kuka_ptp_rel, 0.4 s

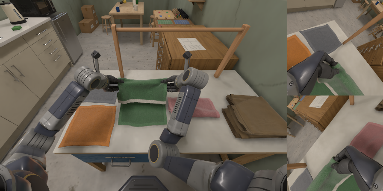R joints -38 45 45 102 -15 -93 71, 589 -110 1001, 47 72 -51, 48 -69 -54, 0, tips 15 43 124, 22 52 126, 2 48 125, -13 47 122, -28 49 109. L joints 42 56 -63 103 37 -81 126, 590 128 1002, 47 -72 -51, -48 -69 53, 0, tips 14 -39 125, 22 -51 126, 8 -51 126, -13 -47 122, -27 -49 109. Torso joints 559. Base. Head 0 48. Camera 114 1 1418, 67 0 -75, 0 -100 0

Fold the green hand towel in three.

R: PTP_REL {A1 0.08, A2 0.05, A3 -0.01, A4 -0.23, A5 -0.01, A6 0.11, A7 0.01}
L: PTP_REL {A1 -0.07, A2 -0.07, A3 -0.03, A4 -0.04, A5 -0.08, A6 0.00, A7 0.03}
SET_base({forward -0.3, left 0.0, turn_left 0.00})
